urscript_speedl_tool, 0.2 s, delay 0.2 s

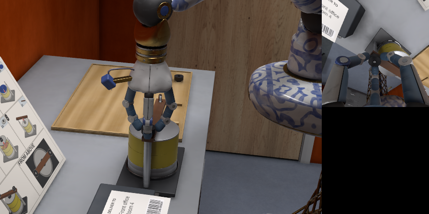R -2 504 940, 0 100 0, 3 0 100, 28, tips 0 -23 146, 19 10 146, -19 10 146. Base. Camera 1459, 2 44 90, 100 -5 0

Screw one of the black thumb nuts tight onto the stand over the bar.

speedl(in_tool([0.000, 0.000, 0.000, -0.01, -0.01, -2.03]), a=5)
rq_move(183)
set_thumb([0.000, 0.000, 0.000])
set_index([0.003, 0.005, 0.000])
set_middle([0.000, 0.000, 0.000])
set_base([0.000, 0.000, 0.00])
